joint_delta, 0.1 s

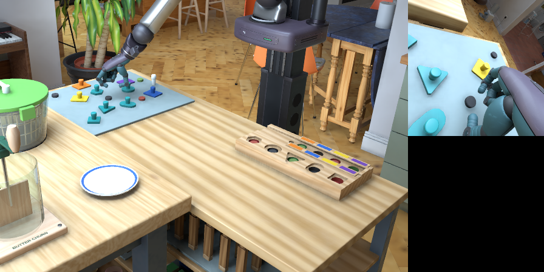R joints 8 65 -25 88 -54 -8 83, 596 -273 59, -1 0 -100, 77 -64 -1, 24, tips 16 20 106, 16 74 108, 7 44 74, -10 40 66, -21 39 60. Torso joints 846. Base. Camera 1576 1157 751, -64 -62 -46, -71 70 4

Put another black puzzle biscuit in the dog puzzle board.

R529546513441503529523501t500500500i500500500m500500500r500500500l500500500 B500500500
